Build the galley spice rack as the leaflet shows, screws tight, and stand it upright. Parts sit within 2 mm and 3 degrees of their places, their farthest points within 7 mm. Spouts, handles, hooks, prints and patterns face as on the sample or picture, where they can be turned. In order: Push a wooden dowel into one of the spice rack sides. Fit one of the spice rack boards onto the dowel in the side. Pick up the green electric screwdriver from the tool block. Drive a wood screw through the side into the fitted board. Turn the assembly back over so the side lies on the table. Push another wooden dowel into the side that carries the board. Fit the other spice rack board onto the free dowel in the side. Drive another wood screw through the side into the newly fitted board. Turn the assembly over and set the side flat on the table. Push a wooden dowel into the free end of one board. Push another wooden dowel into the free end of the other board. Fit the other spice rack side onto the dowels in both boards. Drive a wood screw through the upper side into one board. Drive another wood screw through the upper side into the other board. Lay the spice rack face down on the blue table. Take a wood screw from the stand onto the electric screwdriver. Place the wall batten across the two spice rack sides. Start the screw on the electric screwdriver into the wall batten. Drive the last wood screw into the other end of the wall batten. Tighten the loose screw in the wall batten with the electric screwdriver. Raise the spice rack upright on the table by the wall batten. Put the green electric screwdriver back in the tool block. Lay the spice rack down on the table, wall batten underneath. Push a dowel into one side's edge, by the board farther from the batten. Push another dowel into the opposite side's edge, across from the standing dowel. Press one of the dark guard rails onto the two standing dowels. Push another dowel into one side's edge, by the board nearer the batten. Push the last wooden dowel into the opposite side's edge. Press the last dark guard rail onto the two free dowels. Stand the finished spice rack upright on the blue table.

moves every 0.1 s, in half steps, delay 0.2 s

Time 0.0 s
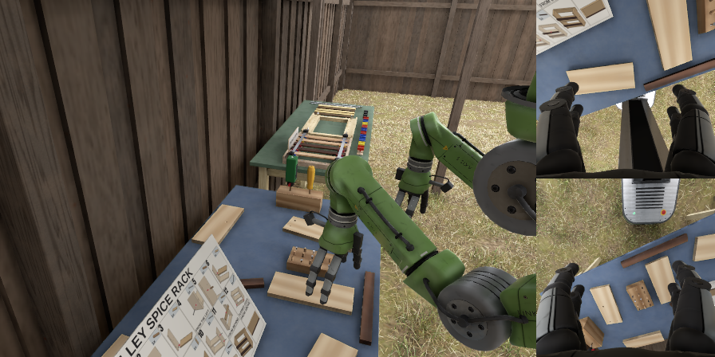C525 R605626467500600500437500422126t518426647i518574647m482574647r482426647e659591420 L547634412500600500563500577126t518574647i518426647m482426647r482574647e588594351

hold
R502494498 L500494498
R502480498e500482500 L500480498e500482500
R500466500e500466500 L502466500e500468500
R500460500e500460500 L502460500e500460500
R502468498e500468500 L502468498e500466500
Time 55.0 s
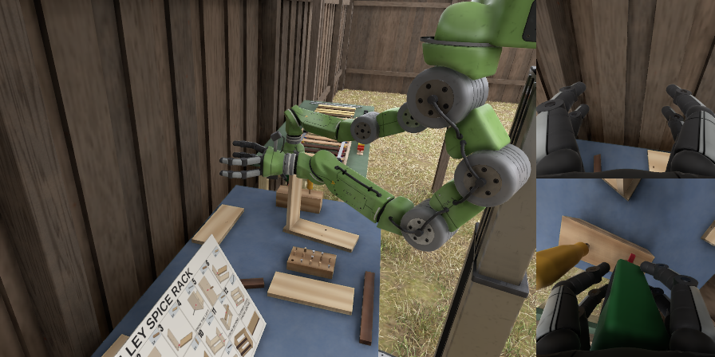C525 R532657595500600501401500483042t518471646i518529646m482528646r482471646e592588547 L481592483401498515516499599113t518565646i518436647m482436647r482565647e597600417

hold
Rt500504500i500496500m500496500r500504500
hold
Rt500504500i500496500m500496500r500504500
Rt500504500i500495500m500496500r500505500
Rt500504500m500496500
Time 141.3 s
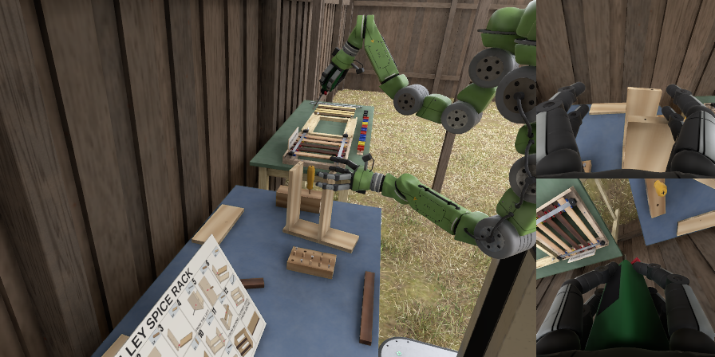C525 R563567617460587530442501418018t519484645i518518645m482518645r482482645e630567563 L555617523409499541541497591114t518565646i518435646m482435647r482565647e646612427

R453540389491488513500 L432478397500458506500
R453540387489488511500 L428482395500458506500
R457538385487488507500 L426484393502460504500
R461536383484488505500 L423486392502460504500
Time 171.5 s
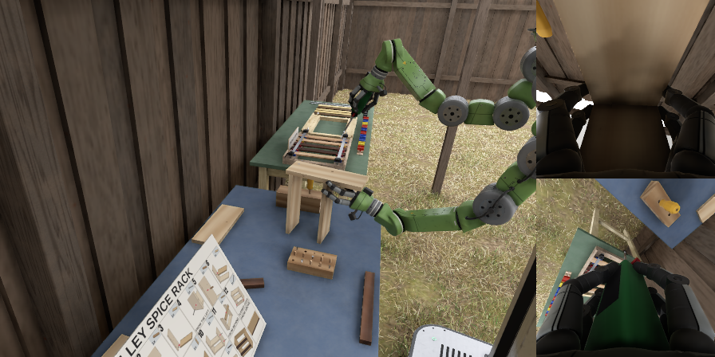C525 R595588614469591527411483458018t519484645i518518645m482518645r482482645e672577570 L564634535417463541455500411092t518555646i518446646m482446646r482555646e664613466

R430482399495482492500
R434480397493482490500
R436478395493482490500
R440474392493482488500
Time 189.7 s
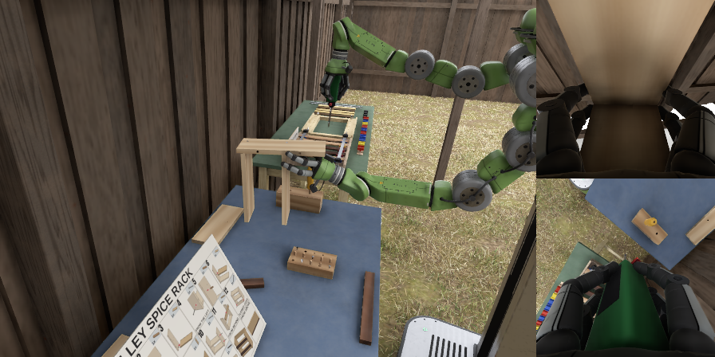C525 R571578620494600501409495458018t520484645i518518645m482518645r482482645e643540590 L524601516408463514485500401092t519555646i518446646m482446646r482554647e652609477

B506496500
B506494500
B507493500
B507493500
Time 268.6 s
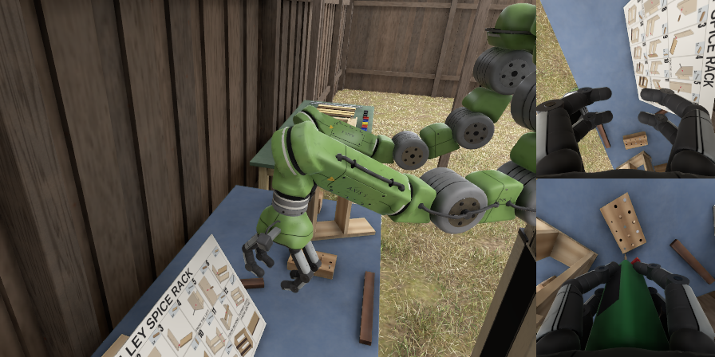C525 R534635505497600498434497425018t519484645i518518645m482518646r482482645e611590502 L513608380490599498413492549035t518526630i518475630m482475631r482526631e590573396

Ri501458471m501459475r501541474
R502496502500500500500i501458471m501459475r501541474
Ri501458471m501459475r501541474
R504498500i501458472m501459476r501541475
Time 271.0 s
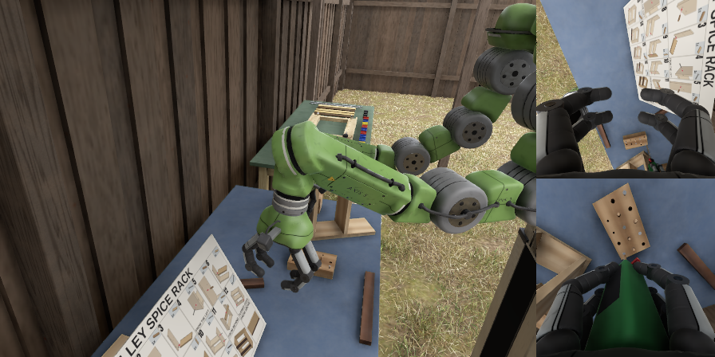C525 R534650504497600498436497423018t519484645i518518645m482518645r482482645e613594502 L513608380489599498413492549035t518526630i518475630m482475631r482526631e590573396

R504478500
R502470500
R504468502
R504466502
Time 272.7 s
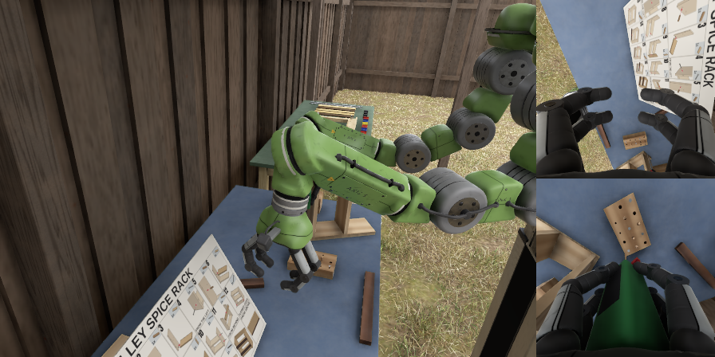C525 R537639507498600497436497424018t519484645i518518645m482518646r482482645e614592503 L512608380490599498413492549035t518526630i518475630m482475631r482526631e590573396

hold
hold
R502478502502502504500
R498456504507506508500
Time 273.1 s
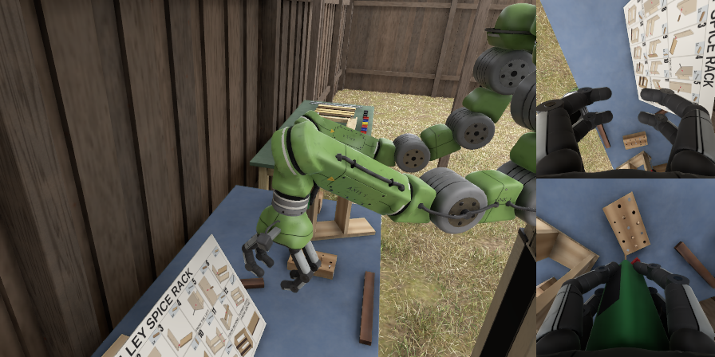C525 R536639507498600497436497424018t519484645i518518645m482518646r482482645e613592503 L512608380489599498413492549035t518526630i518475630m482475631r482526631e590573396

R493438515513510513500
R490430531517514517500
R492422551520518521500
R495416571520518523500
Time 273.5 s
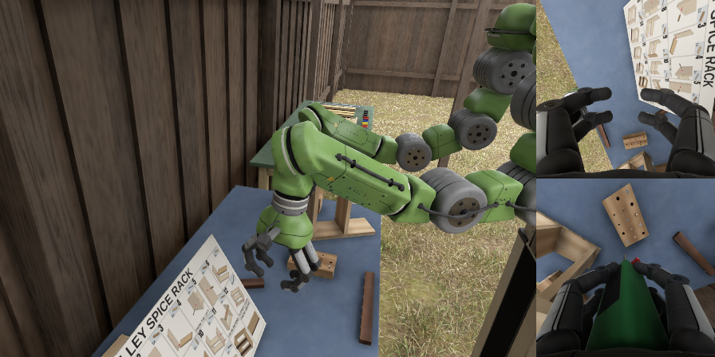C525 R535630509491600504432497427018t519484645i518518645m482518646r482482645e614591502 L512608380490599498413492549035t518526630i518475630m482475631r482526631e590573396

R505422588516518521500
R516428599512518521500
R526438604508520519500
R532442606505520518500
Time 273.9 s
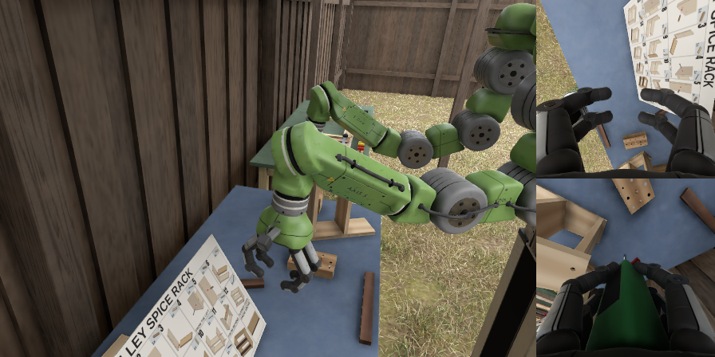C525 R533615522479596517424495435018t519484645i518518645m482518646r482482645e615589504 L512608380490599498413492549035t518526630i518475630m482475631r482526631e590573396

R542448607503520516500
R550450604503520516500e527494536
R558454602503520516500
R564458599501520514500
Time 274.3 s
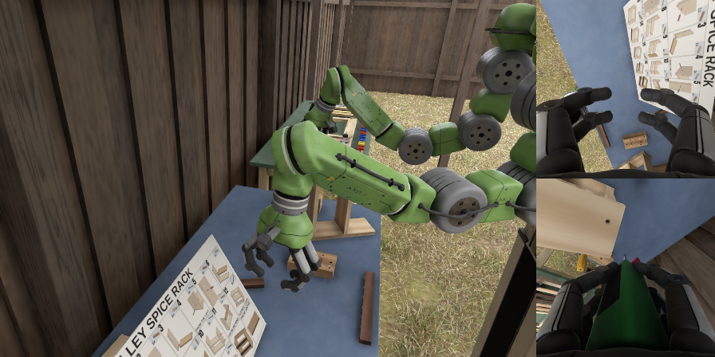C525 R539603545469592525417486446018t519484645i518518645m482518646r482482645e620590511 L513608380490599498413492549035t518526630i518475630m482475631r482526631e590573396

R567464595499520514500
R567464591499522514500
R562468581499520512500
R556472572499518510500
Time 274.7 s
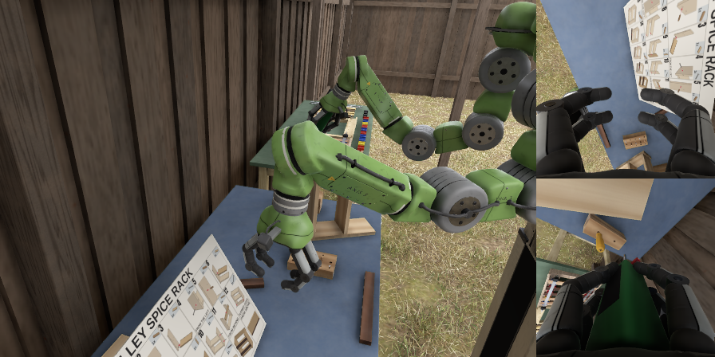C525 R553594569462587531412476460018t519484645i518518645m482518646r482482645e626590519 L513608380489599498413492549035t518526630i518475630m482475631r482526631e590573396

R547476561501516508500
R538478549500514506500
R529482536498510504500
R522486524498506504500
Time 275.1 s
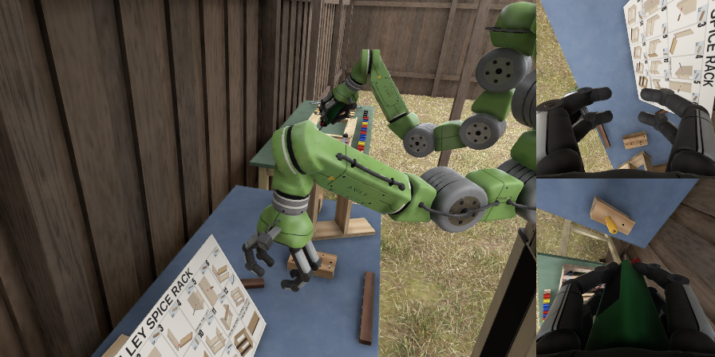C525 R564589584460585535409469471018t519484645i518518645m482518646r482482645e631589525 L513608380489599498413492549035t518526630i518475630m482475631r482526631e590573396

R513492513500504502500
hold
hold
hold
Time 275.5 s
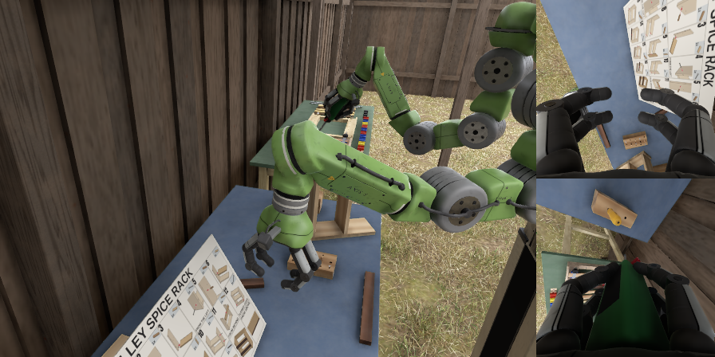C525 R567587588459584536409466475018t519484645i518518645m482518646r482482645e632589528 L513608380489599498413492549035t518526630i518475630m482475631r482526631e590573396

R504496498
hold
B500502495
B500506485
B499511474
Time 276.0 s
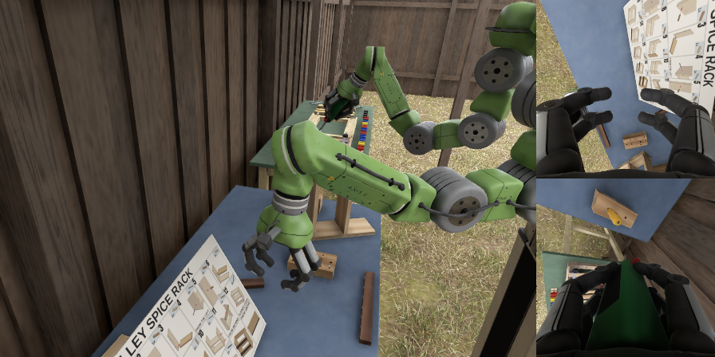C525 R567587588459584536409467475018t519484645i518518645m482518646r482482645e632589528 L513608380489599498413492549035t518526630i518475630m482475631r482526631e590573396

R502496496 B499515463
B499519453
B499522444
B499525437
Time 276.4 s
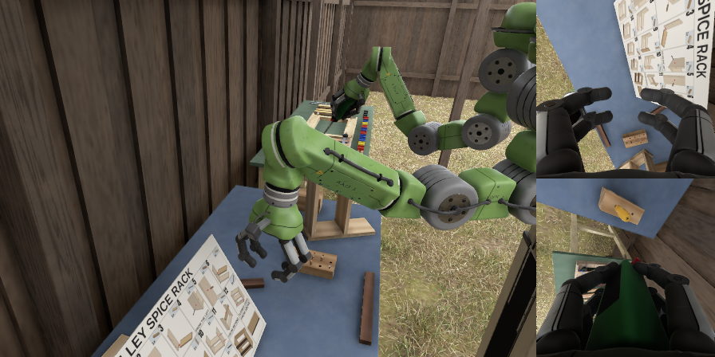C525 R576587592462584539408467482018t519484645i518518645m482518646r482482645e637589526 L508608388489599498417492555035t518526630i518475630m482475631r482526631e586573397

B499527431
B500529425
B500531421
B500532419
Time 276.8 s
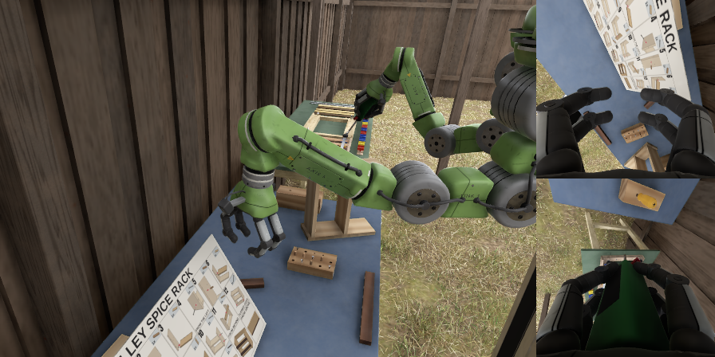C525 R601587595470584545406467499018t519484645i518518645m482518646r482482645e649589521 L497608407489599500428492569035t518526630i518475630m482475631r482526631e576573403

B499532418
B499532419
B499531421
B500529425
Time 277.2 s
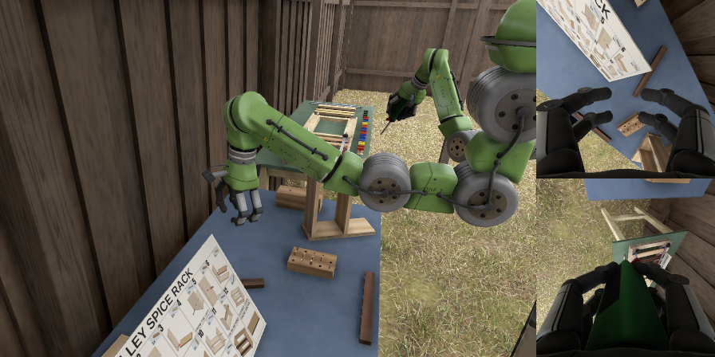C525 R634587594481584551408467521018t519484645i518518645m482518646r482482645e663589510 L488608436490599503446492584035t518526630i518475630m482475631r482526631e564573413

B500527430
B499525438
B499522445
B499518453
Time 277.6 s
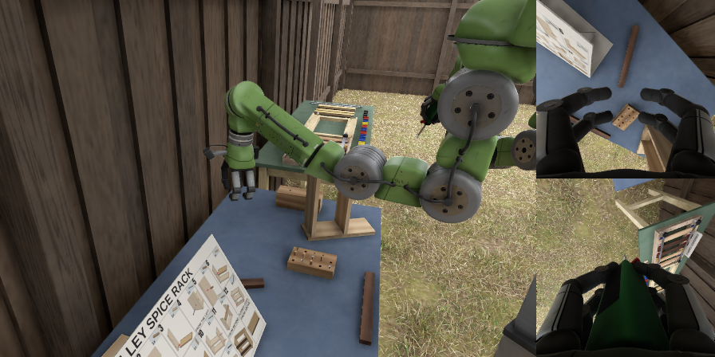C525 R663587585493584554415467541018t519484645i518518645m482518646r482482645e673589498 L486608463491599505466492594035t518526630i518475630m482475631r482526631e555573424

B500514463
B499510474
B500506485
hold
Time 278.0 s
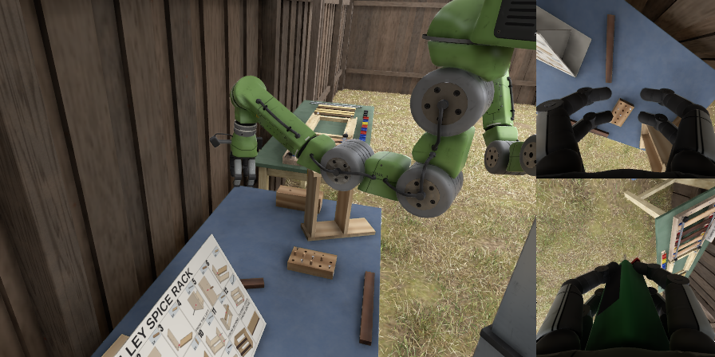C525 R679587577500584554421467551018t519484645i518518645m482518646r482482645e678589488 L488608479491599506479492597035t518526630i518475630m482475631r482526631e551573432

hold
hold
hold
hold
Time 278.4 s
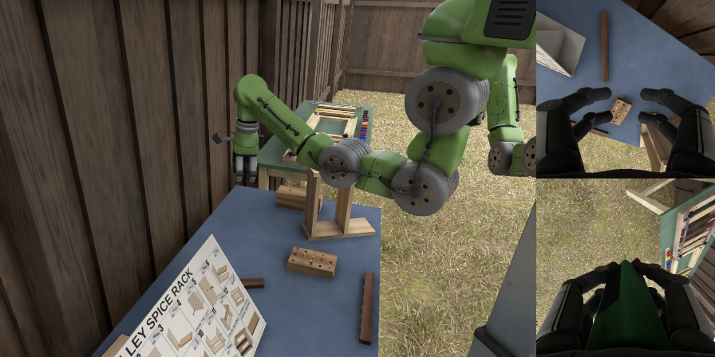C525 R684587575502584554423467554018t519484645i518518645m482518646r482482645e679589487 L489608484492599507482492598035t518526630i518475630m482475631r482526631e550573434

hold
hold
hold
hold
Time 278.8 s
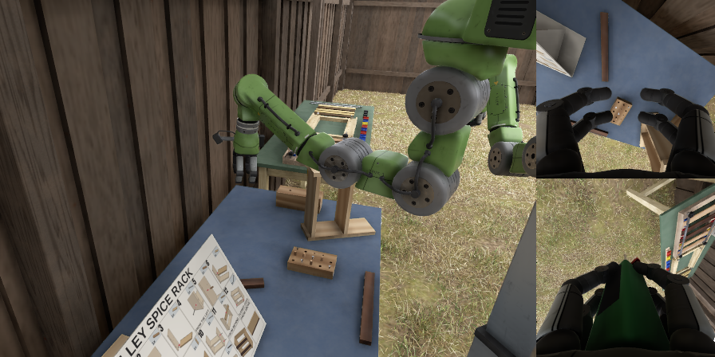C525 R684587575502584554423467554018t519484645i518518645m482518646r482482645e679589487 L489608484491599507482492598035t518526630i518475630m482475631r482526631e551573434

L510500501494506506500t500505500i500495500m500495500r500505500
L518504505487514513500
L529512510477520520500
L535518513472524526500
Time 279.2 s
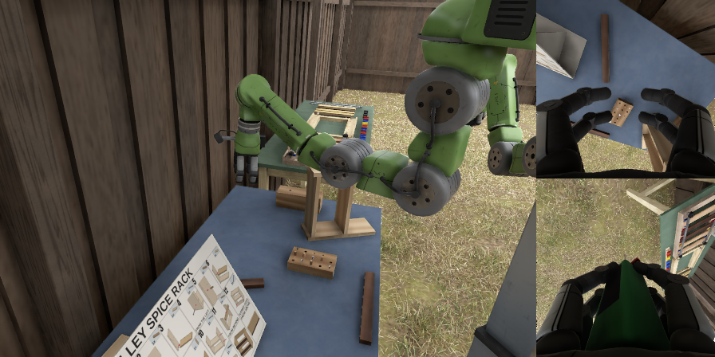C525 R684587575502584554423467554018t519484645i518518645m482518646r482482645e679589487 L490609485489599504486494599039t518528631i518473631m482473631r482527631e551573434

L545524517466530533500
L552528518463536537500
L556530520459538537500
L556532518459540539500
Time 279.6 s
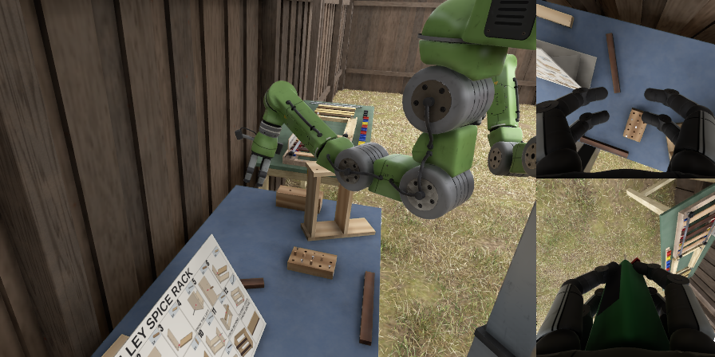C525 R684587575502584554423467554018t519484645i518518645m482518646r482482645e679589487 L496612487472595490501511599045t518531630i518470631m482470631r482530631e560576436

L557532516459540539500
L559534514459540539500
L557534514459540539500
L557534514459540539500
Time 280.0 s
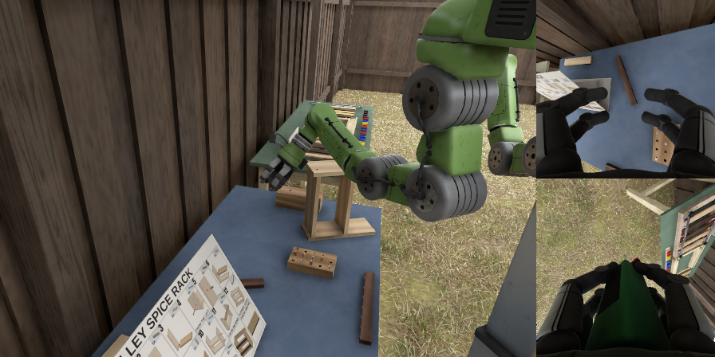C525 R684587575502584554423467554018t519484645i518518645m482518646r482482645e679589487 L507618491441577476521543588045t518531630i518470631m482470631r482531631e573582435

L557534514459540539500
L557534514459540539500
L557532514459540539500
L557532514459538539500
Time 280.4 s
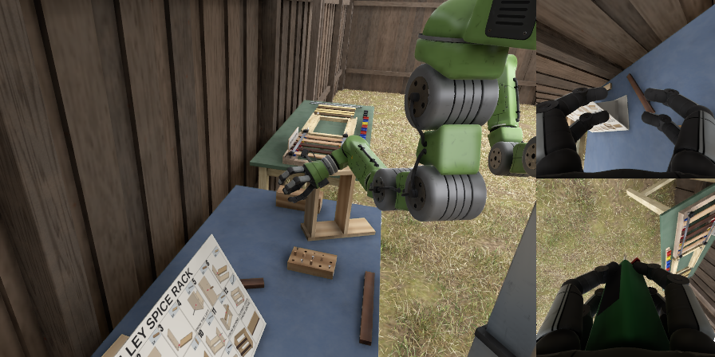C525 R684587575502584554423467554018t519484645i518518645m482518646r482482645e679589487 L520625495413545479526577558045t518531630i518470631m482470631r482531631e581587432

L557532516459538539500
L558532518459540539500
L558532518457540539500
L558532518457538539500
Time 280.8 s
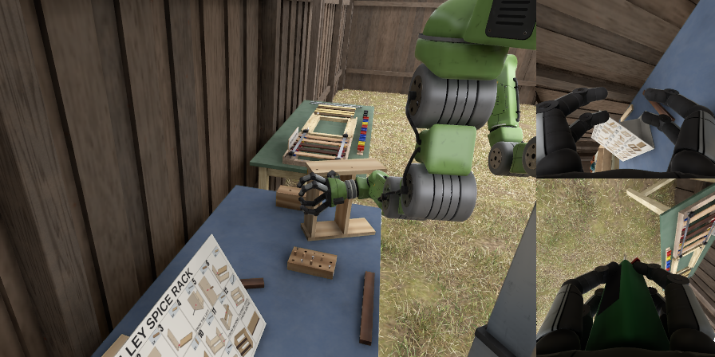C525 R684587575502584554423467554018t519484645i518518645m482518646r482482645e679589487 L533631500401513497512596526045t518531630i518470631m482470631r482531631e586592431

L556532520457538539500
L556532522457538539500
L558532524457536539500
Re500496502 L558532526455536540500e508526493
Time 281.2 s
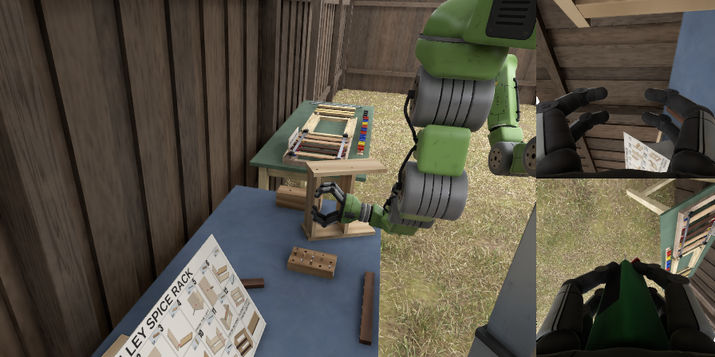C525 R684587575502584554423467554018t519484645i518518645m482518646r482482645e679589487 L545637505404487526485599494045t518531630i518470631m482470631r482531631e590597431

Re500494502 L560532525455536540500e503526486
Re500496504 L560532523455534540500e498526478
L558530526455534542500e497516482
L558530528455534542500e495508484
